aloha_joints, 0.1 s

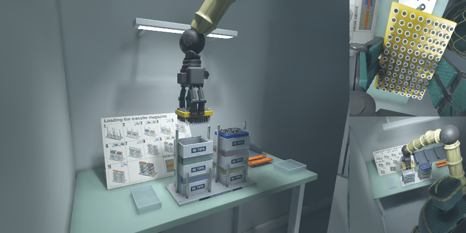R joints 155 4 10 120 -14 -36 -47, 622 -158 320, 0 -1 -100, -91 41 -1, 73. Torso joints 768. Base. Camera 216 389 423, 65 -74 -18, -75 -66 0
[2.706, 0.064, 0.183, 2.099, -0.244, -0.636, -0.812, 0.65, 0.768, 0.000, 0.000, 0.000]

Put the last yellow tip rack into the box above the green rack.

[2.697, 0.061, 0.183, 2.099, -0.244, -0.627, -0.810, 0.55, 0.768, 0.000, 0.000, 0.000]
